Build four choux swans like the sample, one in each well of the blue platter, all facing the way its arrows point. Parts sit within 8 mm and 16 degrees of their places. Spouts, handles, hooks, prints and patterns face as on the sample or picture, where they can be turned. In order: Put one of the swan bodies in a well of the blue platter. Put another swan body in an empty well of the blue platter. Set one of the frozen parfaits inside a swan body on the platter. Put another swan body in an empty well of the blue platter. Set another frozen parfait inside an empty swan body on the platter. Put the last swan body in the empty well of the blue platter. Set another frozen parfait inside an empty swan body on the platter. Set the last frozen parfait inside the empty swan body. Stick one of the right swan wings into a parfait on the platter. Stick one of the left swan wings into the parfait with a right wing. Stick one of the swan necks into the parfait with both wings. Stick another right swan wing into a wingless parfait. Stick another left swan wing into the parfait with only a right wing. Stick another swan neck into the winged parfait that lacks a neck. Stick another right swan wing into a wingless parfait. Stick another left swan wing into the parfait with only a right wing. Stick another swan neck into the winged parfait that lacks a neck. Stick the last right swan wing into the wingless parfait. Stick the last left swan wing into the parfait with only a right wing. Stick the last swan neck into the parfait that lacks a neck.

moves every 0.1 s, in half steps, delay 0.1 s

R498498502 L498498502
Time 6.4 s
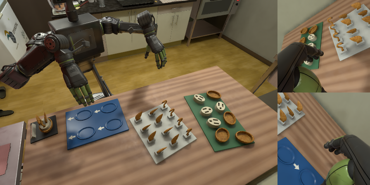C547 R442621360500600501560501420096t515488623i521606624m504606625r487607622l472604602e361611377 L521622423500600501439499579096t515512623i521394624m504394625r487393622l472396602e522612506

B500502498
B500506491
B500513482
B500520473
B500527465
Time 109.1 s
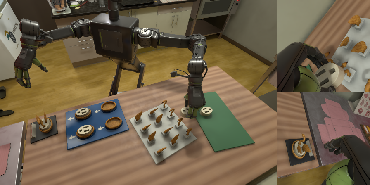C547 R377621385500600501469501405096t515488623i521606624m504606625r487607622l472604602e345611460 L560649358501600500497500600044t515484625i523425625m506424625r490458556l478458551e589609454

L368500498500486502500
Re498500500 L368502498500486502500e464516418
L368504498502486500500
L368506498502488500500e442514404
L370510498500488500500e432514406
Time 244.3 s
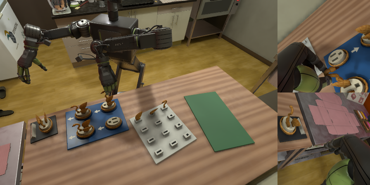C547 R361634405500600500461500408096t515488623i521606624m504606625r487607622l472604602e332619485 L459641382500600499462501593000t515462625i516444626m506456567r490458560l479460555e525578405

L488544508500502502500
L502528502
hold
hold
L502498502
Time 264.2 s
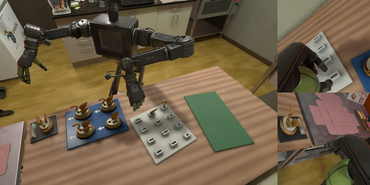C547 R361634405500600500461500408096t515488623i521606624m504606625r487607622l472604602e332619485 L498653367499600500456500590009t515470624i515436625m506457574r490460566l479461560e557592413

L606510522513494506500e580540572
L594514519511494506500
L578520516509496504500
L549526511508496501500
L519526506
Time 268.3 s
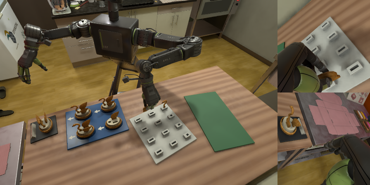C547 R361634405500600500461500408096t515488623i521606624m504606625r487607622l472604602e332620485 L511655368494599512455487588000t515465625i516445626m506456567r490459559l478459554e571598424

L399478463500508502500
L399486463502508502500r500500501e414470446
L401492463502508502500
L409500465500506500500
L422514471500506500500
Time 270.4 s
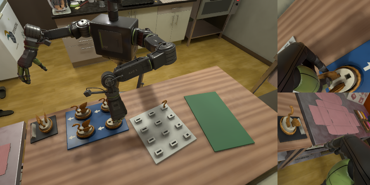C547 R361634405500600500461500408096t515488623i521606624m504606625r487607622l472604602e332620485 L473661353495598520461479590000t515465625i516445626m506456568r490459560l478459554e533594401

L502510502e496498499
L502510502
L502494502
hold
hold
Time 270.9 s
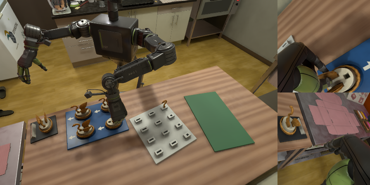C547 R361634405500600500461500408096t515488623i521606624m504606625r487607622l472604602e332619485 L473663354495598520461480590000t515465625i516445626m506456568r490459560l478459554e533594401

hold
hold
hold
Le500510498
L502500500
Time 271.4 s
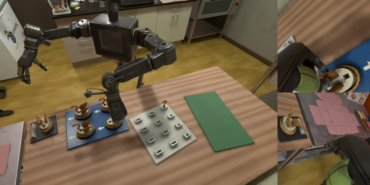C547 R361634405500600500461500408096t515488623i521606624m504606625r487607622l472604602e332619485 L473663354495598520461480590000t515465625i516445626m506456568r490459560l478459554e533594401

L502502500
hold
hold
hold
Lt502490497i501508498
L502502502t502487496i501511497m500500498r500499498l500500499
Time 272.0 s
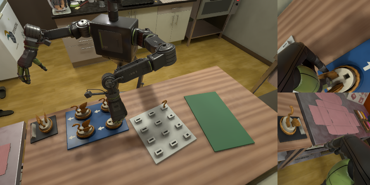C547 R361634405500600500461500408096t515488623i521606624m504606625r487607622l472604602e332620485 L473663353495598520461479590000t515465625i516445626m506456568r490459560l478459554e534595401

L502504502m500500497l500499498
L502506502t502487496i502512496r500499497
L502506502m500499498l500499498
L502508502
L500508502
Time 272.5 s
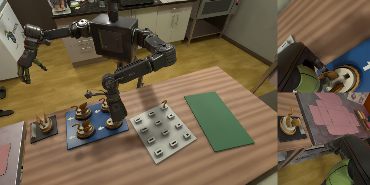C547 R361634405500600500461500408096t515488623i521606624m504606625r487607622l472604602e332620485 L473664353495598520461480590000t515464625i516445626m506456565r490458557l478458552e534596401

L502508502m500500499r499499499
L502498502
hold
hold
hold
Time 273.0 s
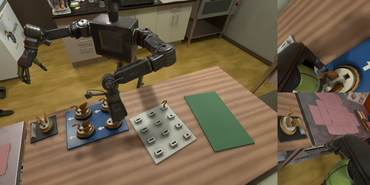C547 R361634405500600500461500408096t515488623i521606624m504606625r487607622l472604602e332620485 L473664353495598520461479590000t515464625i516445626m506455563r489457556l478458551e533596401

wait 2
Lt501492498i501507498
Lt500499500i500501500
Lt500502500i500498500
Lt500504500i500497500
Lt500507500i498488500m500500502r500501501l500501501
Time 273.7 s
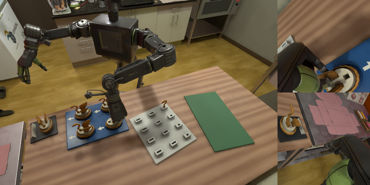C547 R361634405500600500461500408096t515488623i521606624m504606625r487607622l472604602e332620485 L473664353495598520461480590001t515466625i516444627m506455563r489457556l478458551e533596401

L502498502t500510499i498488499m500499504r500501502l500500503
Lt500504500i499493499m500501506r501503504l500501504
Li500499499m500501504r500502507l501502506
Lt500498500m500502505l501502504
Lm500501504r500500504l501500502
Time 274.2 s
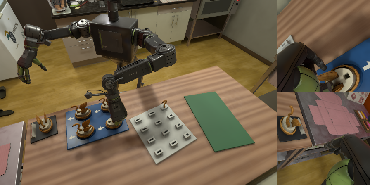C547 R361634405500600500461500408096t515488623i521606624m504606625r487607622l472604602e332620485 L473665354495598520461479590014t515474625i515433625m507456569r490460561l478460556e534596401

L502494500r500500502l501500501
L502486498m500500502r500500502
L502474498
L504464499l500501501
L515456507498500500500
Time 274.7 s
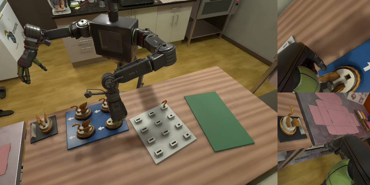C547 R361634405500600500461500408096t515488623i521606624m504606625r487607622l472604602e332620485 L473662353495598520461479590012t515473624i515434625m507457573r490460566l479460559e534595401

L541452522496498499500
L569454535496498499500
L588462543494496499500e581484543
L595472546492496497500
L597480548492496497500
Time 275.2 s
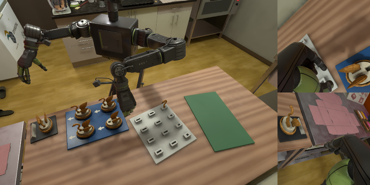C547 R361634405500600500461500408096t515488623i521606624m504606625r487607622l472604602e332620485 L486651359495599516459483590012t515472624i515434625m507457573r490460566l479461559e548591408

L596486550494496497500
L596490550494496497500
L597494548492496497500
L597496548492494497500
L596498550492494497500
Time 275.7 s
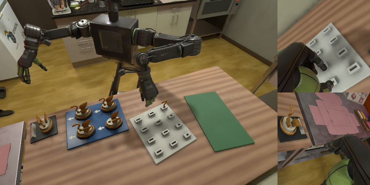C547 R361634405500600500461500408096t515488623i521606624m504606625r487607622l472604602e332620485 L513647371497600509456491589012t515472624i515434625m507457573r490460566l479461559e572597426

L596502550492496497500
L593508548493496495500
L584514542495496495500
L563520532496496497500
L535528519496498497500
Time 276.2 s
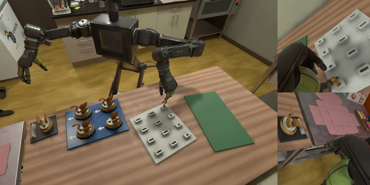C547 R361634405500600500461500408096t515488623i521606624m504606625r487607622l472604602e332620485 L538649383499600502452498588012t515472624i515434625m507457573r490460566l479461559e587614450

L513526508
hold
hold
L498498500
hold
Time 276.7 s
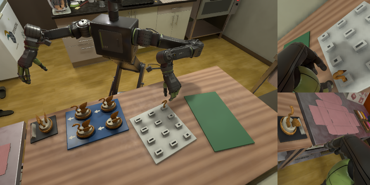C547 R361634405500600500461500408096t515488623i521606624m504606625r487607622l472604602e332620485 L543654386500600500451500587012t515472624i515434625m507457573r490460566l479461559e589619456

L498502502
L498510502
L496520501e498508500
L498532500500498502500
L498532500
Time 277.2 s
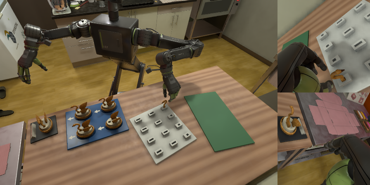C547 R361634405500600500461500408096t515488623i521606624m504606625r487607622l472604602e332620485 L543657386500600500451500587012t515472624i515434625m507457573r490460566l479461559e589619456

L500524502
L500512502
hold
hold
Lt500497500i500503500
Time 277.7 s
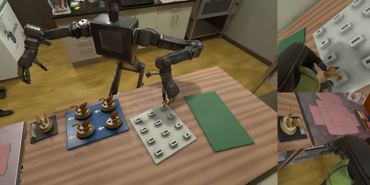C547 R361634405500600500461500408096t515488623i521606624m504606625r487607622l472604602e332620485 L543663385499600500450500587012t515472624i515434625m507457573r490460566l479461559e589620457

Lt500495500i500505500
hold
Lt500496500i501505500
Lt500496500i501505500
Lt500496500i501505500
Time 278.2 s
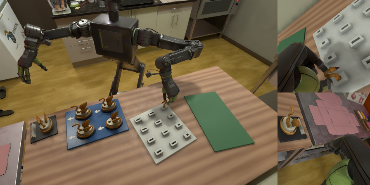C547 R361634405500600500461500408096t515488623i521606624m504606625r487607622l472604602e332620485 L543663385499600500450500587004t515467624i516440625m507457574r490460566l479461559e589620457

Lt500496500i500505500
Lt500495500i500505500
Lt500498499i500502499
Lt501494497i501506497m500500499r500500498l500499499
Lt501493497i501507497m500500497r500500497l501500497
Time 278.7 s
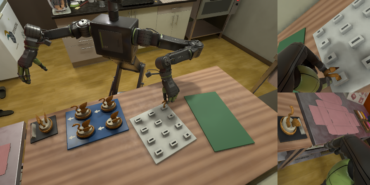C547 R361634405500600500461500408096t515488623i521606624m504606625r487607622l472604602e332620485 L543663385499600500450500587000t515464625i516444626m507457574r490460566l479461559e589620457

Lr500500497l501499497
Lm500500497r500500497
Lm500500497r500500497l500500498
Lm500500497r500500497l500500498
hold
L500488502t500494499i501505499m500500497r500499498l500499498
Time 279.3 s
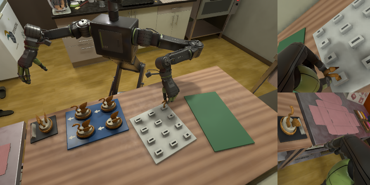C547 R361634405500600500461500408096t515488623i521606624m504606625r487607622l472604602e332620485 L543663385499600500450500587000t515463624i516445625m507457568r490460561l479460555e589620457

L500476502t500495499m500499498
L496466501r500499499
L492462499500502500500r500499500
L471454491t501496499i501504498m500500501l501500501
L448448482500502500500
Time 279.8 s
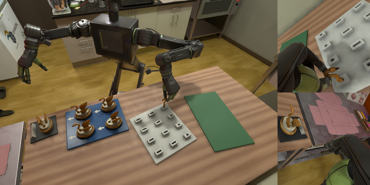C547 R361634405500600500461500408096t515488623i521606624m504606625r487607622l472604602e332620485 L542657385499600500451500587000t515463624i516444626m507456566r490459559l478459553e589619455

L424452472500504500500
L411460465500504500500
L405468464500504500500i500504499m500500501r500500501
L403474464500504500500e434428415
L401478463500504500500e429432422
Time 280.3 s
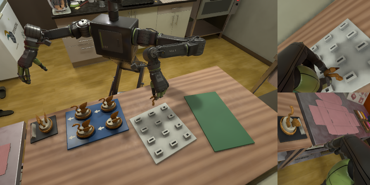C547 R361634405500600500461500408096t515488623i521606624m504606625r487607622l472604602e332620485 L519645376500600500454500589000t515463624i516444625m507456567r490459560l479459554e575598429

L401480463498504500500e422444427
L401486465498506502500e419458434
L401490463500506502500e416466440
L403492464500504502500e411474445
L403494464498504500500e407480450
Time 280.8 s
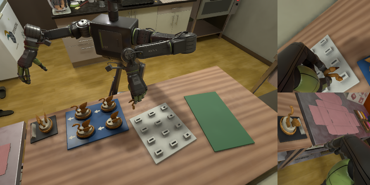C547 R361634405500600500461500408096t515488623i521606624m504606625r487607622l472604602e332620485 L495641367500600500457500590000t515463624i516444625m507456568r490459560l479459554e557588415

L403500464498504500500e406488456
L405506464500504502500e411494463
L424522472500504502500
L449540480498504502500
L476544489
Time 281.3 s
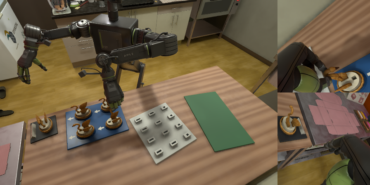C547 R361634405500600500461500408096t515488623i521606624m504606625r487607622l472604602e332620485 L469643357500600500460500592000t515463624i516444625m507456568r490459560l479459554e532585404

L494536497
L502520502500502500500
L504506503
hold
hold
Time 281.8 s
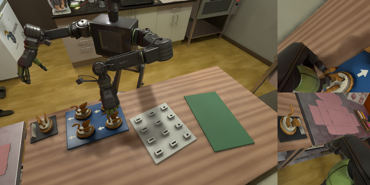C547 R361634405500600500461500408096t515488623i521606624m504606625r487607622l472604602e332620485 L465651356500600499462501592000t515463624i516444625m507456568r490459560l479459554e529589402

hold
L502502500498496502500
L502506500498492502500
L502508500
L502506500
L502506502
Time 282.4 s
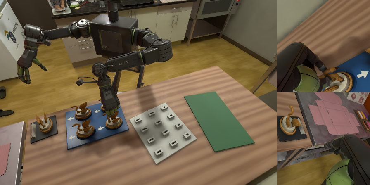C547 R361634405500600500461500408096t515488623i521606624m504606625r487607622l472604602e332620485 L465653355499600498459501591000t515463624i516444625m507456568r490459560l479459554e528590401

L502506502
L502504502
L502504502
L502504502
L502502500
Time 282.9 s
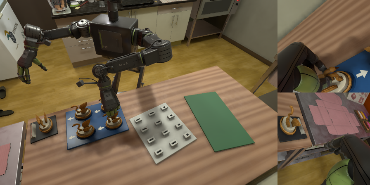C547 R361634405500600500461500408096t515488623i521606624m504606625r487607622l472604602e332620485 L465655356499600498459501591000t515463624i516444625m507456568r490459560l479459554e528591401

L502502500
hold
L502502502
hold
hold
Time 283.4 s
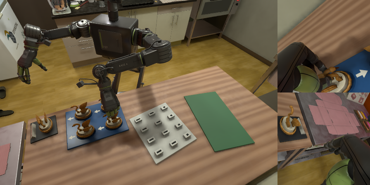C547 R361634405500600500461500408096t515488623i521606624m504606625r487607622l472604602e332620485 L465656356499600498459501591000t515463624i516444625m507456568r490459560l479459554e528591401

hold
Lt500497499i500503499
L502496500t500499500i500501500
Lt500502500i500498500
L502492500500498502500t500504500i500496500
L500482500500486500500t500505500i499496500
L498470500502474500500t500503500i499496500m500500501r500500501l500500501
L494468497502470500500m500500502r500500502e462482499
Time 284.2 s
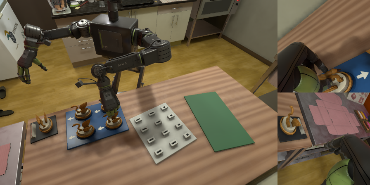C547 R361634405500600500461500408096t515488623i521606624m504606625r487607622l472604602e332620485 L465652355499600499450501587006t515468624i515439626m507456568r490459561l479459554e525590400

L492472497502472500500l500500502
L496482499500482498500m499500502r500500502
L500492502500494500500m499500502r500500502l500500502
Lm500500502
Lm500500502r500500502l500500502
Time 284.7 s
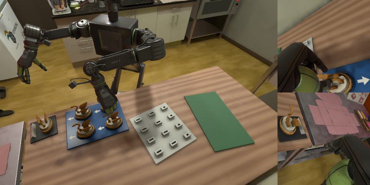C547 R361634405500600500461500408096t515488623i521606624m504606625r487607622l472604602e332620485 L464648355499600500439500579006t515468624i515438625m506456571r490459563l478460557e520588401

Lm500500502
Lr500501501l500501501
L504498501m500500501r500501501
L504500499m500500501
Ll501501501
hold
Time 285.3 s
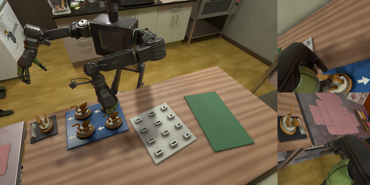C547 R361634405500600500461500408096t515488623i521606624m504606625r487607622l472604602e332620485 L464649354499600500439500579006t515468624i515438625m506456574r490460566l478461559e520588401

hold
L502496502t500495500i501505500
L497494504500498498500
L495492503502496498500t500495500i500505500
L493492503502496498500t500495500i500505500
Lt500496500i500505500
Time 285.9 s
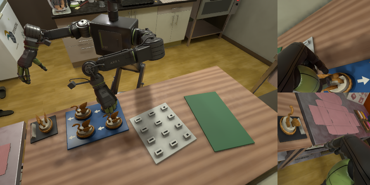C547 R361634405500600500461500408096t515488623i521606624m504606625r487607622l472604602e332620485 L463648355500600501437500578000t515463624i516443626m506456574r490460566l479461560e519588400

L500498502500498500500t500495500i501506500
L504502503t500499499i500503499
L504504503t501492497i502509497m500501499r500500499l500500499
L504506501t501491497i502508497m500500497r500500497l500500497
L502508500t500494499i500502499m500500497
